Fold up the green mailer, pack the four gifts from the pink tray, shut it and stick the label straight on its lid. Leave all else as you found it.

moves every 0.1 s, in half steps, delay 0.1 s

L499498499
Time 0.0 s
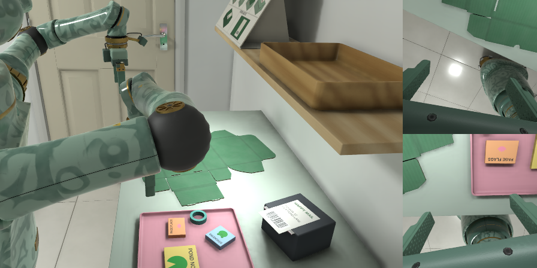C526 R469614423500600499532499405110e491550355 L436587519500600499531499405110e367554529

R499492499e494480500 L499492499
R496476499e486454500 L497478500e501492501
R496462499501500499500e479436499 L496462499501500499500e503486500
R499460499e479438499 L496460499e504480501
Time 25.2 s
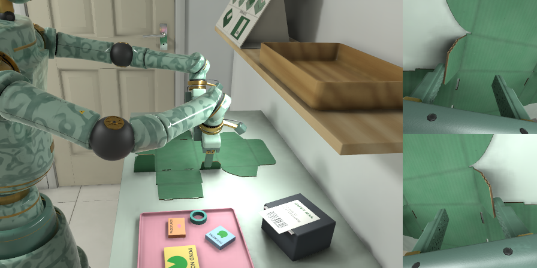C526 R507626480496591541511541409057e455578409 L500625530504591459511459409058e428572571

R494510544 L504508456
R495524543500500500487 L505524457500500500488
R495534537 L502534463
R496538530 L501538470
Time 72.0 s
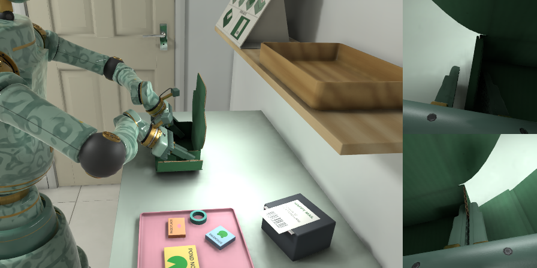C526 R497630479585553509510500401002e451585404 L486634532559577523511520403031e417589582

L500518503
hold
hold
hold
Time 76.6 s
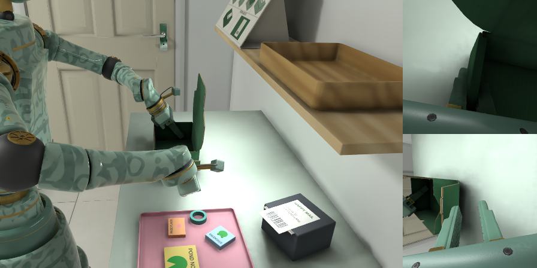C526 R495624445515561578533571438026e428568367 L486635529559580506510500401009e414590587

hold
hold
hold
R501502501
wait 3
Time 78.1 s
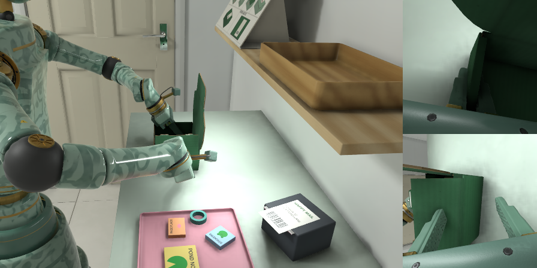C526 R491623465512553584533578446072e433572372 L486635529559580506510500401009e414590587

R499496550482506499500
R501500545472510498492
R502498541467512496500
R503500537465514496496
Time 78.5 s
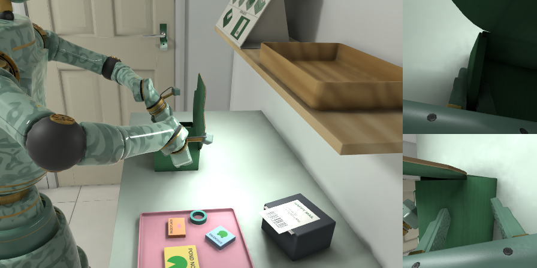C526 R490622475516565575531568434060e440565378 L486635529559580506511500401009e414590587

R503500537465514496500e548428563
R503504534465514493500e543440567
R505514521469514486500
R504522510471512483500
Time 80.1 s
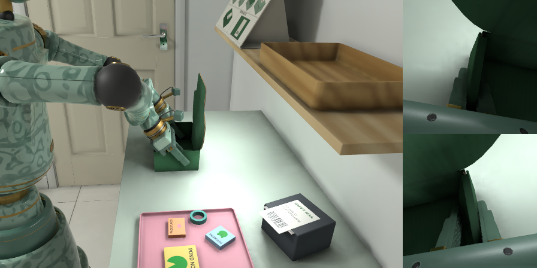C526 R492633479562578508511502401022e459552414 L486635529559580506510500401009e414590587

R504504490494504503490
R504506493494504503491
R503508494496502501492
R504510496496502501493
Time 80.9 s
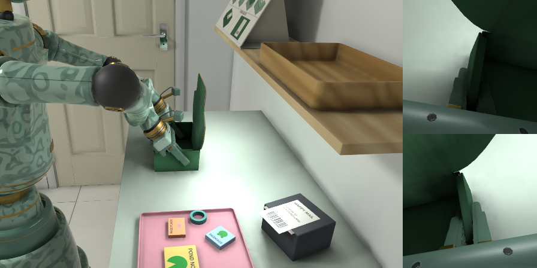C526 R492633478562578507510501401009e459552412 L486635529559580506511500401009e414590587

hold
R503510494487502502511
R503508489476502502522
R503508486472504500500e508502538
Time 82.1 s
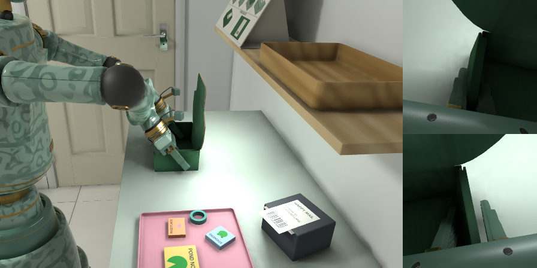C526 R492636477562578491510481402032e460555420 L486635529559580506511500401009e414590586

R503502500500500500500 L503502500500500500500
hold
hold
hold
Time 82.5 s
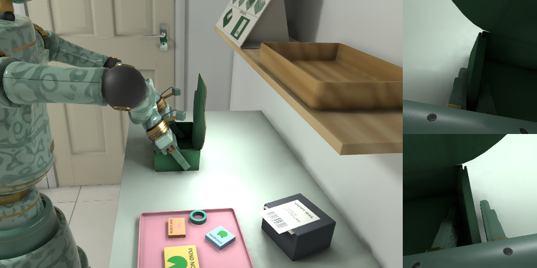C526 R492636477560579492511482402031e460554419 L486635529559580506511500401009e414590587

hold
R500502497 L500506500
R501498496 L500510500
R500496492499502496500
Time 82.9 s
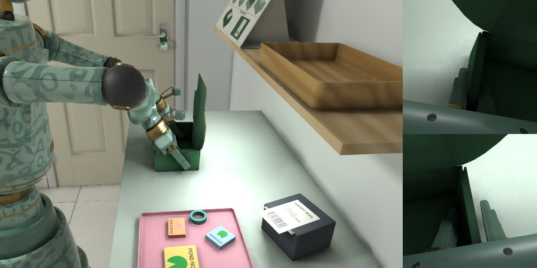C526 R492635477561579491510481402031e460554420 L486635529559580506511500401009e414590587

R501496487496502493500
R503496489497502494500
R503500491
R501506493
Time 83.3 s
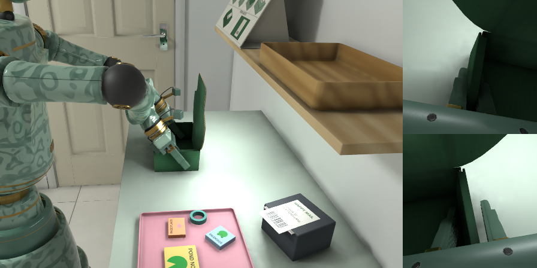C526 R492635476563577490509480403032e460554420 L486635529559580505510499401009e414590586

R501514493
R501522493
R501528493
R501528493
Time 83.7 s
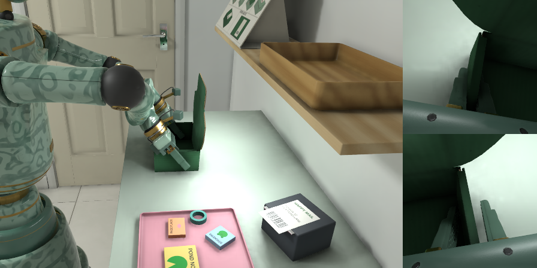C526 R492635476564576491509480402032e460555420 L486635529559580505510499401009e414590586

hold
hold
hold
R504510493
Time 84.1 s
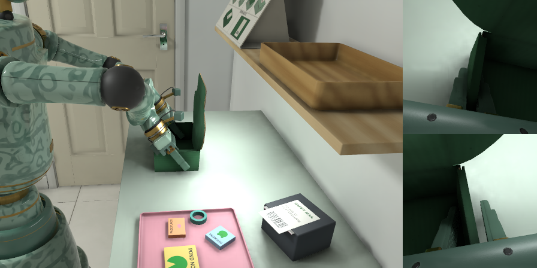C526 R492636476562578491510481402031e460555420 L486635529559580505510499401009e414590586

R504498493
R503496491
R504498490
hold
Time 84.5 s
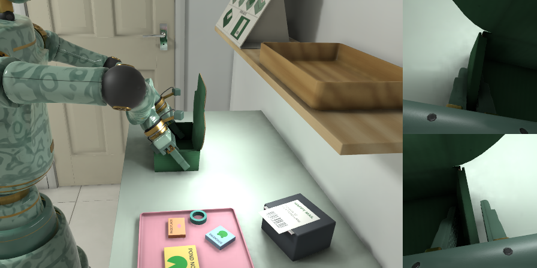C526 R492635476563577490509480402032e460554420 L486635529559580505510499401009e414590586

hold
hold
R503506491
R503512491
R503518491
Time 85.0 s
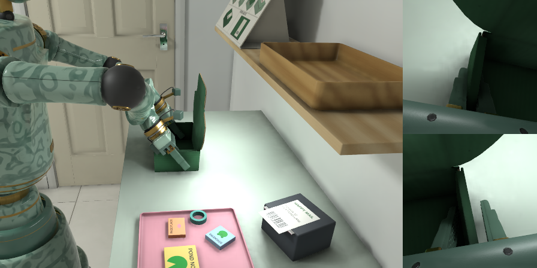C526 R492635475563577490509480402032e460554420 L486636529559581505510499401009e414590586

R503524491
R503528491
R503530491
hold
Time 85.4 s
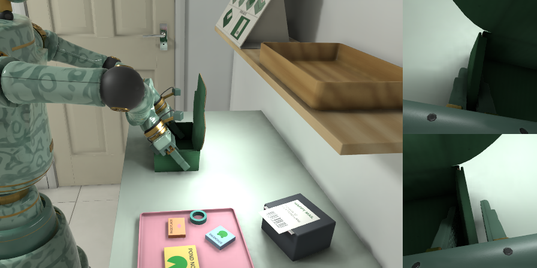C526 R492635475563577490509480402031e460555419 L486636529559581505510499401009e414590586

hold
hold
R506532491
R506536491
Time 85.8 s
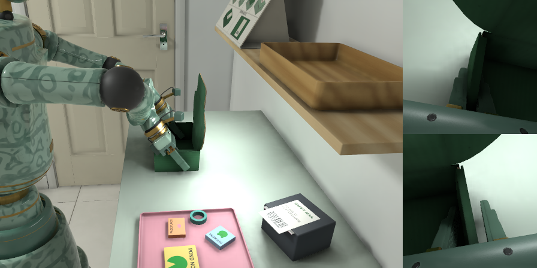C526 R492636475562578490509481402031e460555419 L486636529559581505510499401009e414590586

hold
R503502500500500500500 L503502500500500500500
hold
hold
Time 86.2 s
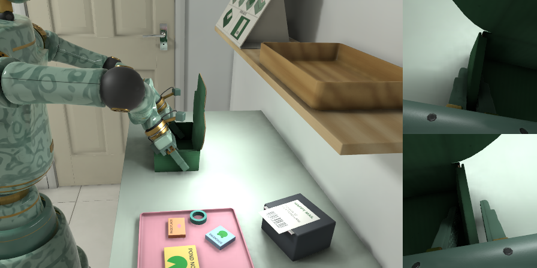C526 R492636476559580491511482402031e460555418 L486636529559581505510499401009e414590586

hold
R501504499
R501504499503500497493
R501502499511502494500
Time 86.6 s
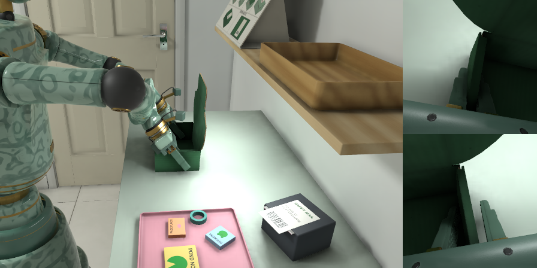C526 R492636476561579491510481402031e460555419 L487636529559581505510499401009e414590586

R501500499521502493489
R501504504527500495500
R500508506524500498492
R500508503513500498485
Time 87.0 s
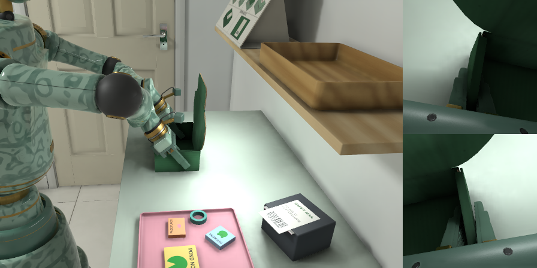C526 R492635477562578503509497400011e459557413 L487636529559581505510499401009e414590586

hold
hold
hold
hold
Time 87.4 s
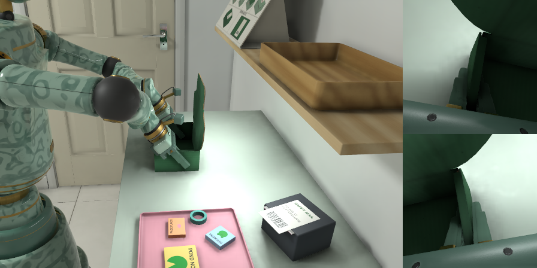C526 R492635477562578506510500400009e458558411 L487636529559581505510499401009e414590586

R501510493489502497511
R501512487477502497521
R503512483470504496500 L501502501
R503510486472504495500e509494545
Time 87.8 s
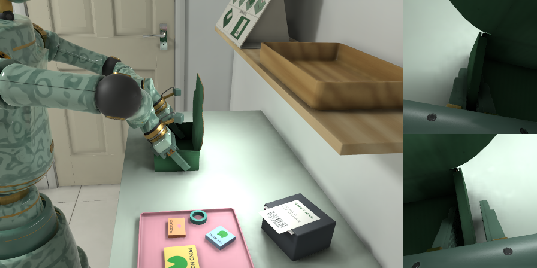C526 R492635476563578498510490401030e459557413 L486636529559581505510499401009e414590586

R503516489482502496500e506500534
R503524494
R503530494
R503536494
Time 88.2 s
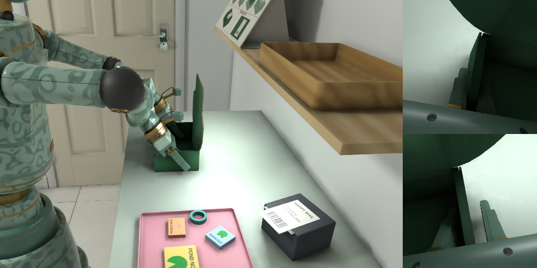C526 R492636475563577491510481402031e460556419 L486636529559581505510499401009e414590586

hold
R503532494499504496494
R504526499507504496500
R504520501517504494490
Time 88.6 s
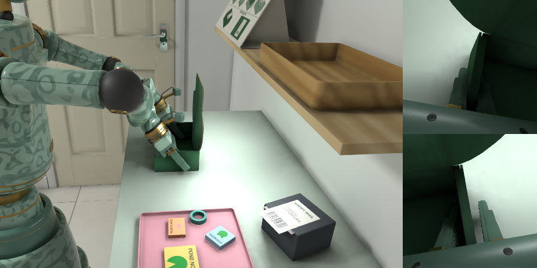C526 R492636476561579493511483402025e460556418 L486636529559581505510499401009e414590586

R504516504523504494500
R506512503521504493484
R504512501513502493500
hold
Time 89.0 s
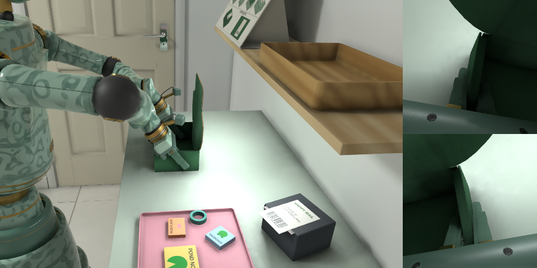C526 R492636477560580506510500400009e459557412 L486636529559581505510499401009e414590586

R504514499500502492500
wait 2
R503504497500502494500 L501498501500500500500
R501496499500500497500 L500494500
R501494499 L500492500
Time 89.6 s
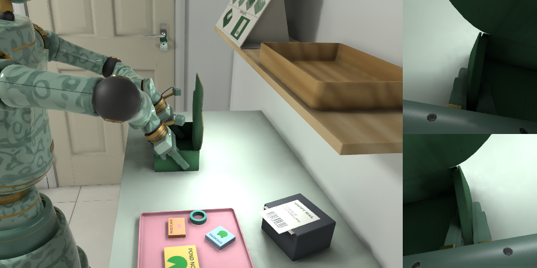C526 R492636477560580506510500400009e459558411 L487635529559581505510499401009e414590587

hold
hold
hold
B500499499
R499500499 B500492496
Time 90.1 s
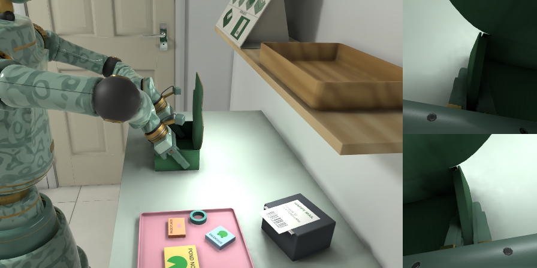C526 R492635477560580506510500400009e458557410 L487635529559580505510499401009e414590587

B500478490
B500465484
B500456479
B500453477
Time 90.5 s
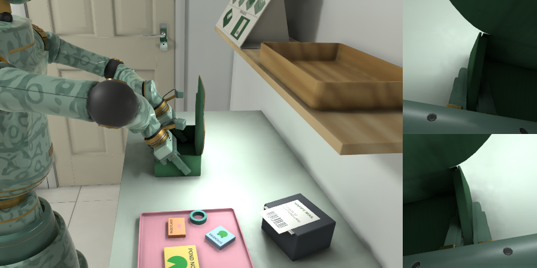C526 R494635465560580504507500400009e458557399 L490635517559580503507499400009e419590576

B500456479
B500464483
B500476489
hold
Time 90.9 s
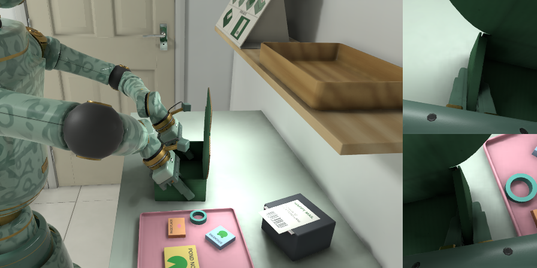C526 R496636436561580501501501400009e457557373 L496635488559581500501499400009e429590552

hold
L499500507
hold
hold
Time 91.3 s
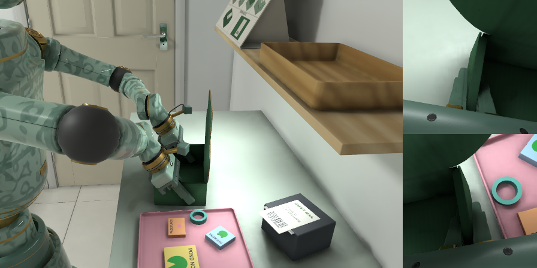C526 R496635434561580500500500400009e456557370 L496635486559580499500499400009e430590550

hold
hold
R513496527500492500500 L500498525500492500500
R528494549499486501500 L501496551500484500500
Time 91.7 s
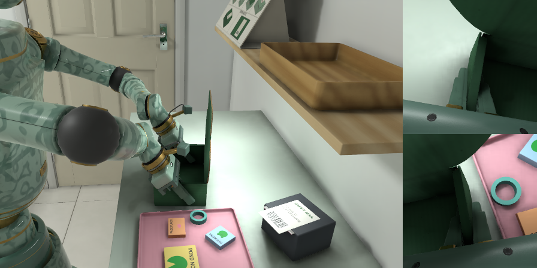C526 R496635433561580500500500400009e456557370 L496635485559580499500499400009e430590550

R532500562499484501500 L502502561500482500500
R529506556500486500500 L502506555500484500500
R517506534500492500500 L502504533
R506502511500498500521 L499500510501496499521
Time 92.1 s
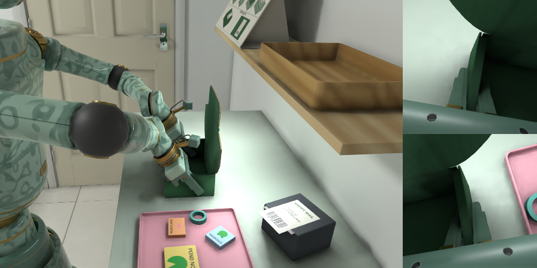C526 R503636445560580507512500401009e459559378 L497635497559581505512498401009e426590556

hold
hold
L500500500500500500500
hold
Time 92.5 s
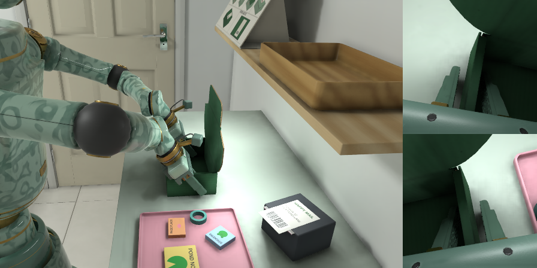C526 R504636447559580507513500401030e459559379 L497635498559581507513499401030e426590556

L500500500
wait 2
R490470499e499476496 L490472499
R480440497e497454489 L483442497
R474422495 L477420497
R473420490499500501508 L476416502501504501500e509454517
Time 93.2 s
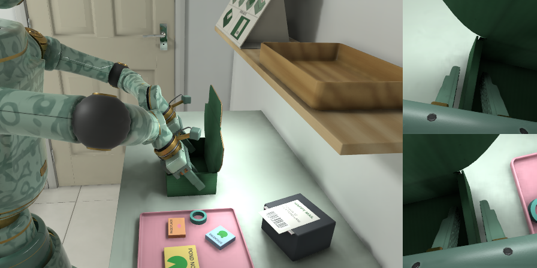C526 R502629447560580508513500401030e459554378 L495629498559581507513499401030e427588557

R470436476499500507500 L485428510504516504500
R464458459497500511515 L492446520504526507500
R457478436497500517500 L499462524506530508500
R449488417497500523516 L505472527507532510503
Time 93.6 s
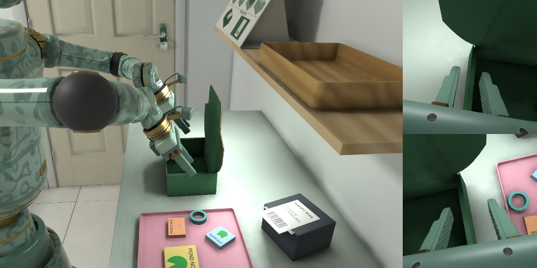C526 R495616441556582507513500401053e456544371 L491614500557582502502501400030e426579563

R445492407498500525500 L505476527507534510500
R444494409498502525515 L505478527507534507500
R442494407496502527500 L503480528507534507500
R444492406496500527516 L503478528506532508500
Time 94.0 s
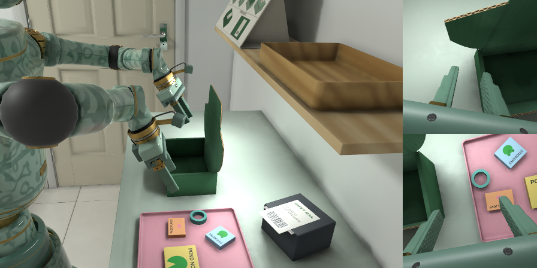C526 R484614422541591506513500401084e445542352 L492608506551586492476506403033e423574568

R444492406496500527500 L503478528506532508500
R444492409496502527510 L503478528507534507500
R451492421497502523500 L502480527507534507500
R459494436496500518500 L503480528506532508503
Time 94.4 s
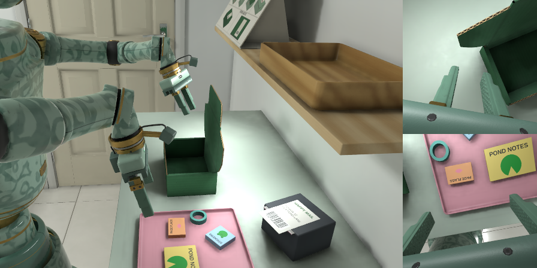C526 R472612402523597503512501401110e430543336 L493604512543589484452508413033e421571572

R477498461497500511500 L505480527507532510500
L506480525509534508500
L506482520507534507500
R500498500499500501500 L507482515507532507500
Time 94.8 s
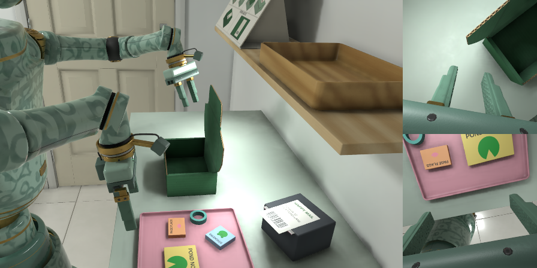C526 R466611393514599503512501401110e422545330 L494599518532592479430508429036e421568572

L511482511507532507500
L514482505506532508500
L516484501507532510500
L518484493509534508500
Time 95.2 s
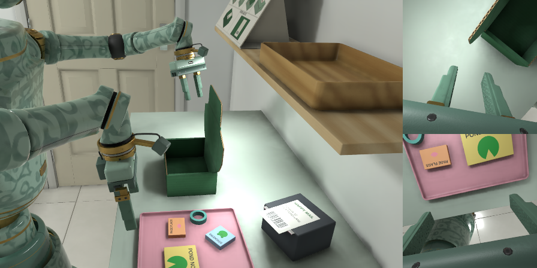C526 R467611393514599502512500401110e423545330 L497595521521595476414506449036e425565569

L521486487507532507500
L524488484507532507500
R497500500 L525488483507532507500
L524488481507530507500
